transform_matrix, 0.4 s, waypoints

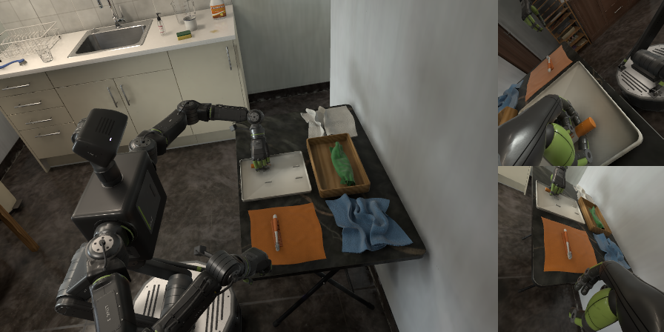R 429 -227 119, 0 0 -100, 58 81 0, 28, tips 15 25 125, 24 68 126, 6 68 125, -10 40 66, -21 39 59. L 437 364 0, -1 0 -100, -2 100 0, 7, tips 17 -30 107, 18 -62 108, 6 -43 74, -10 -40 66, -22 -39 60. Base. Camera 546 -771 1029, -10 74 -66, 99 0 -15
right matrix: -0.815 0.580 0.004 0.429 0.580 0.815 -0.003 -0.227 -0.006 0.000 -1.000 0.119; gripper: 0.028; thumb: 0.015 0.025 0.125; index: 0.024 0.068 0.126; middle: 0.006 0.068 0.125; ring: -0.010 0.040 0.066; little: -0.021 0.039 0.059
left matrix: -1.000 -0.015 -0.009 0.437 -0.015 1.000 0.004 0.364 0.009 0.004 -1.000 0.000; gripper: 0.007; thumb: 0.017 -0.030 0.107; index: 0.018 -0.062 0.108; middle: 0.006 -0.043 0.074; ring: -0.010 -0.040 0.066; little: -0.022 -0.039 0.060
base: 0.000 0.000 0.000

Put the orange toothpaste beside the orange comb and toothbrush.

right matrix: -0.812 0.583 0.004 0.429 0.583 0.812 -0.003 -0.226 -0.005 0.000 -1.000 0.119; gripper: 0.029; thumb: 0.015 0.024 0.125; middle: 0.006 0.068 0.126; ring: -0.010 0.041 0.065
left matrix: -1.000 -0.024 -0.013 0.437 -0.024 1.000 0.005 0.365 0.013 0.005 -1.000 -0.002; gripper: 0.000; thumb: 0.018 -0.036 0.104; index: 0.019 -0.056 0.105; middle: 0.006 -0.043 0.071; ring: -0.010 -0.040 0.063; little: -0.021 -0.039 0.057
base: 0.000 -0.001 0.000
